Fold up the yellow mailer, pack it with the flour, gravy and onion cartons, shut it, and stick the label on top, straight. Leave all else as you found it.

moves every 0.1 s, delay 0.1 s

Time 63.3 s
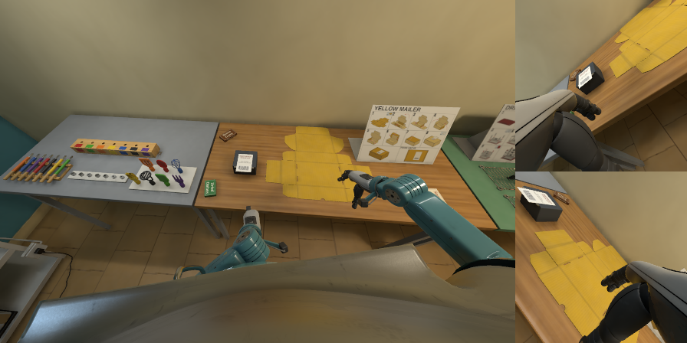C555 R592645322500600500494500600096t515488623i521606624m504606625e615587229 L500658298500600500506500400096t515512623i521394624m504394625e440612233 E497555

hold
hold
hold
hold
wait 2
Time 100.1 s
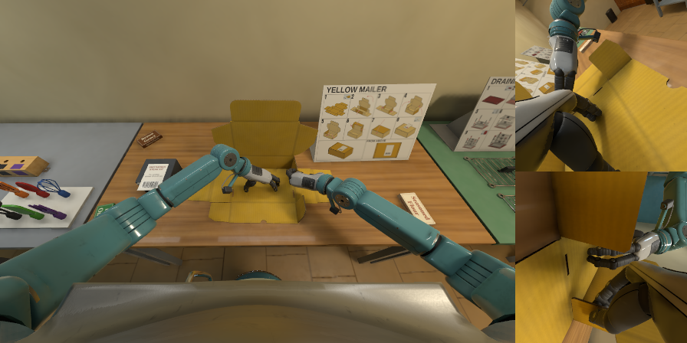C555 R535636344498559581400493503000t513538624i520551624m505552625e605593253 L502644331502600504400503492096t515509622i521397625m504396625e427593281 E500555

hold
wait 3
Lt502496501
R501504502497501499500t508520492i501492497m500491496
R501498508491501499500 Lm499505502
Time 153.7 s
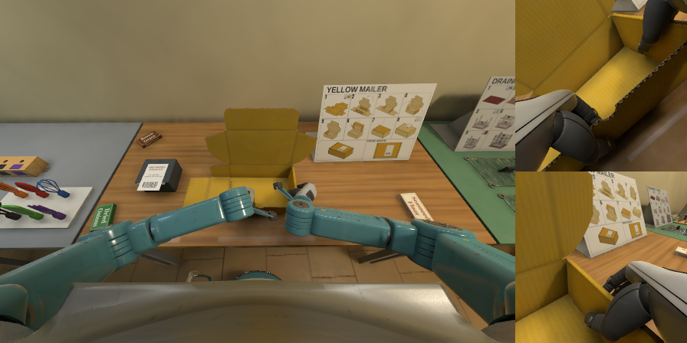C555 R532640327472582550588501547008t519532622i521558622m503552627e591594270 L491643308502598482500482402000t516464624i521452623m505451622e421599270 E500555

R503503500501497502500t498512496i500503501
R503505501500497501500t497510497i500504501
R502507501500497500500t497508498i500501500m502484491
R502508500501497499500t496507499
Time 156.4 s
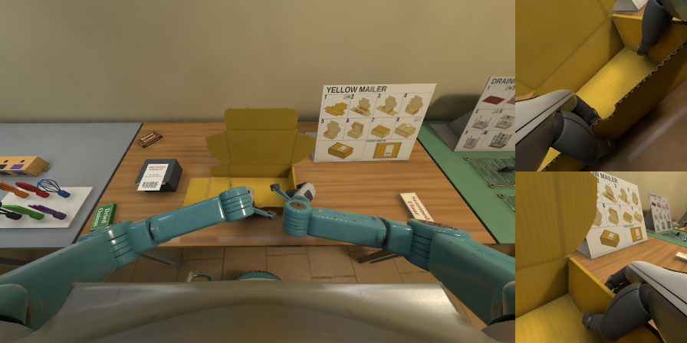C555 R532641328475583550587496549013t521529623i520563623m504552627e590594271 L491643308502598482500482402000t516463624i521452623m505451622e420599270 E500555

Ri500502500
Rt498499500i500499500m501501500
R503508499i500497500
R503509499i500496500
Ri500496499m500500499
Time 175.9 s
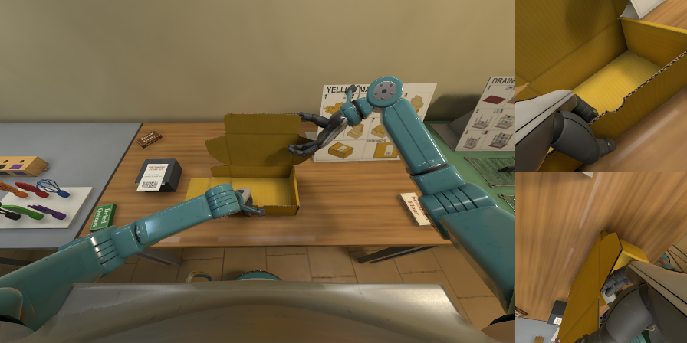C555 R525587346403512519505594465080t515499624i521594626m504594625e596580283 L491644308517596478497478403000t517464624i522451623m505451622e414599266 E500555

R501503491518499495500
R501503491517499496500
R501502491517498496500
R501502492517498495500i501501500
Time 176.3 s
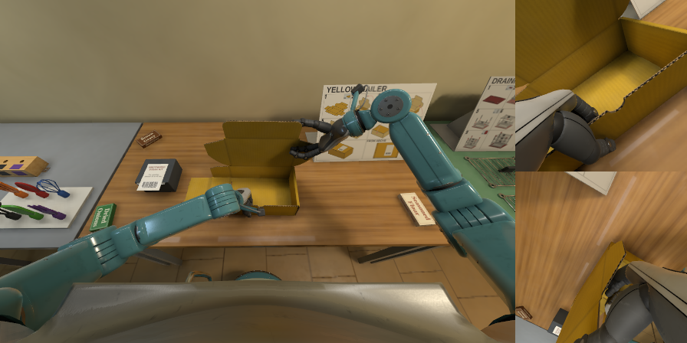C555 R526588341403514520513599494081t517499624i520594626m504594625e602582274 L491644308517596478497478403000t517464624i522451623m505451622e414599266 E500555

R501503493518498495500t498501501i502501500
R502504495518498496500t496501501
R502504496519498496500
R502505498519498495500
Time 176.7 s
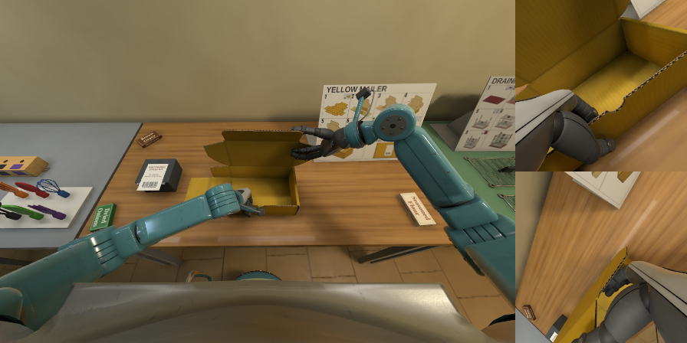C555 R526589338403514521518597519082t519497625i518593626m504594625e606584267 L491644308517596478497478403000t517464624i522451623m505451622e414599266 E500555

R502508498519498495500t496506500i503499500m500498500
R502511497519498495500t497510501i503496501m500497500
R502516496518498495500t497513501i503495501m500496500
R501520497515499496500t497510500i502499500m500498500
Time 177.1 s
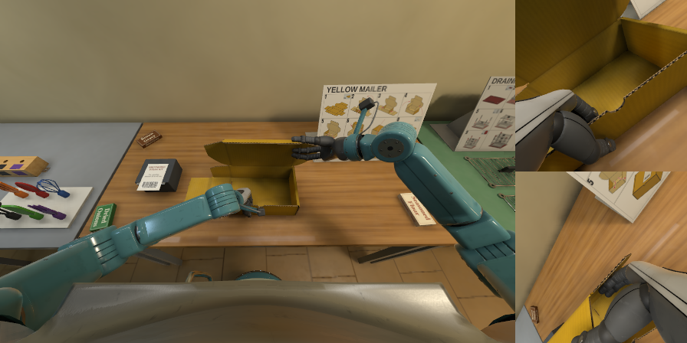C555 R527592336403514521521589541074t519501625i519587626m504592625e608586261 L491644308517596478497478403000t517464624i522451623m505451622e414599266 E500555

R501526499t496506500i502503499
R501529502499500500500t496503500i501505499
R500530504491501502500t497502500i501504500m500501500
R500528505487502502500t497499500i500506500m500504500
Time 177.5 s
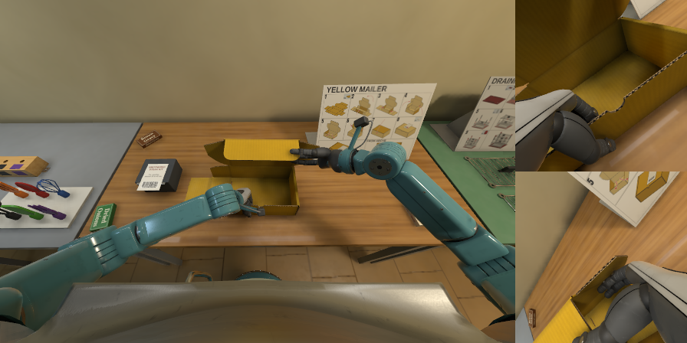C555 R527602336403513521522586545077t517498625i521590626m504591625e608589255 L491644308517596478497478403000t517464624i522451623m505451622e414599266 E500555

R500519504490502501500t497501500
Rm500502500
Rt497507501
Rt497509501
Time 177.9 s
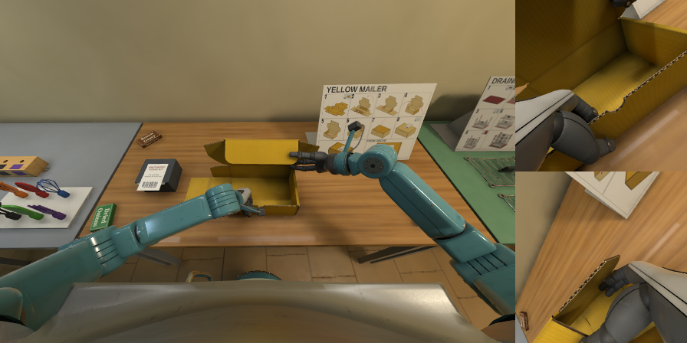C555 R527606336403514521521590538086t516493624i521594626m504594625e607590256 L491644308517596478497478403000t517464624i522451623m505451622e414599266 E500555

R499503501499500500500t497510501
Rt497511501
Rt498511501
Rt498511501
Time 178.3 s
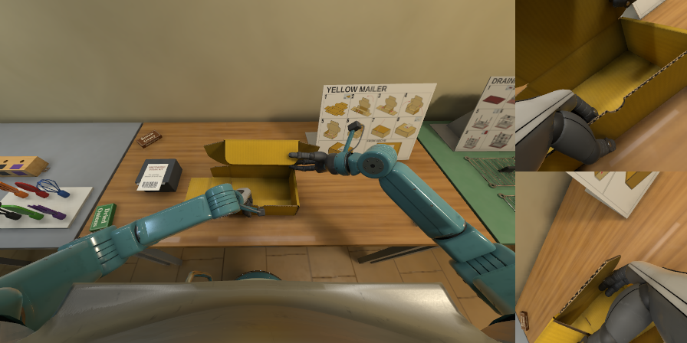C555 R527606336403514521521590538084t515496624i521594626m504594625e607590256 L491644308517596478497478403000t517464624i522451623m505451622e414599266 E500555

hold
Rt498510501
Rt498510501
Rt499510501
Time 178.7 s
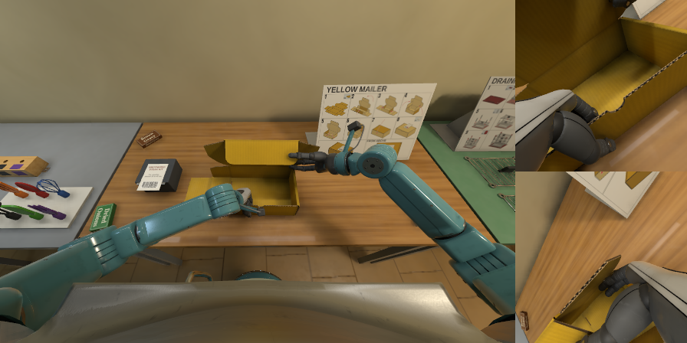C555 R527606336403514521521590538081t515498624i521594626m504594625e607590256 L491644308517596478497478403000t517464624i522451623m505451622e414599266 E500555

hold
Rt499510501
Rt499508501i500501500m500501500
R512503499t499507501i500502500m500502500 L496510499
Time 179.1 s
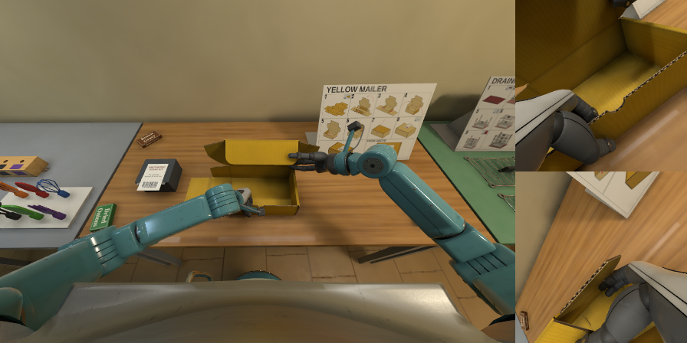C555 R527606336403514521521590538080t515500625i521594626m504594625e607590256 L491644308517596478497478403000t517464624i522451623m505451622e414599266 E500555

R530503497500500499500t499506501 L496511499
R539501496504499497500t500504501e526480482 L496512499
R536499494510497493500t501500500
R527498494514496491500t501494499
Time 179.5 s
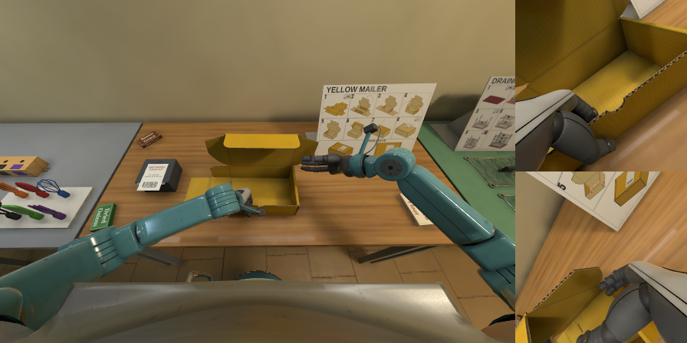C555 R539607335404516521524587542076t514505625i521596626m504596625e613586252 L491644308517596478497478402000t517464624i522451623m505451622e414599266 E500555

R520498494515496491500t501493499
R516497495516495491500
R515497495516495490500
R515497495516496490500
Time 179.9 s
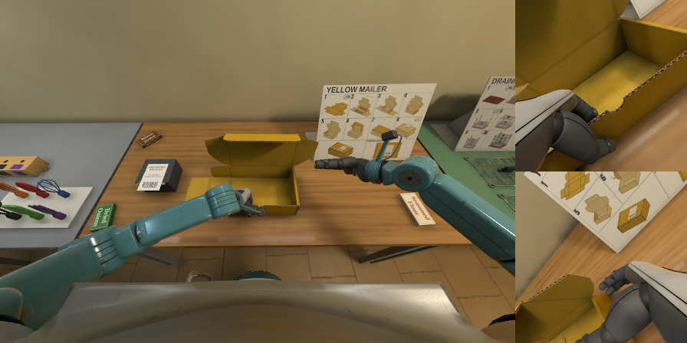C555 R547606332405525519531571563083t515498625i521596626m504596625e620579244 L491644308517596478497478402000t517464624i522451623m505451622e414599266 E500555

R515497495516496490500t500499500
R511497507513496492500
R504498524507496495500
R493499537501498497500
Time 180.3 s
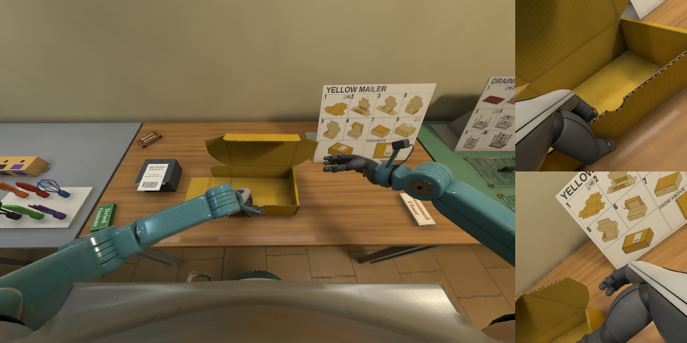C555 R553605333408533520535552578084t515497625i521596626m504596625e624574240 L491644309517596478497478402000t517464624i522451623m505451622e414599267 E500555

R482500540497499499500
R476500526
R475501506
R481501491501501500500
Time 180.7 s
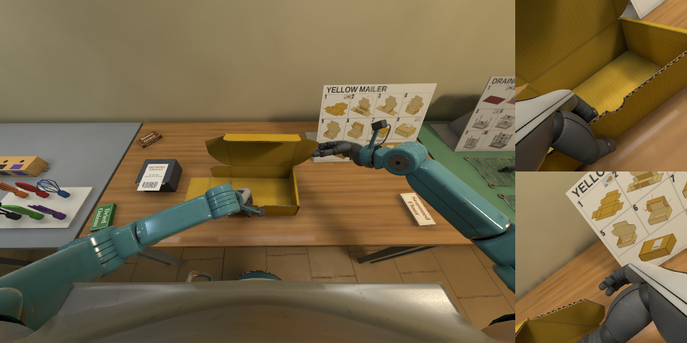C555 R544605344408535517534553578084t515497625i521596626m504596625e615583253 L491644308517596478497478402000t517464624i522451623m505451622e414599266 E500555

R491501485503501500500
R498500484504500499500
R501500485503500499500
R500501485503500499500
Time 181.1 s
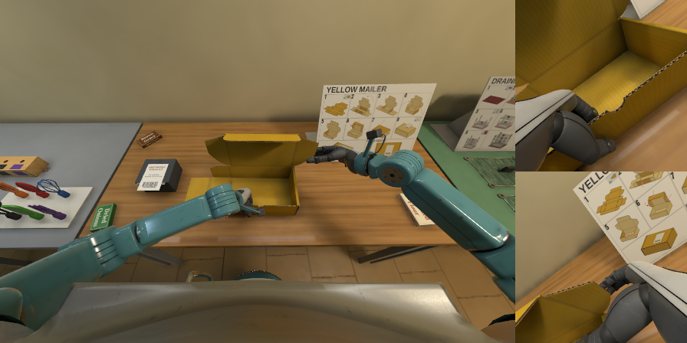C555 R542605339408535519535549580084t515497625i521596626m504597625e616584249 L491644308517596478497478402000t517464624i521451623m505451622e414599266 E500555

R498502484504500499500
R496503483505500499500
R493503484506500499500m500498500
R490505484507500498500m500497500
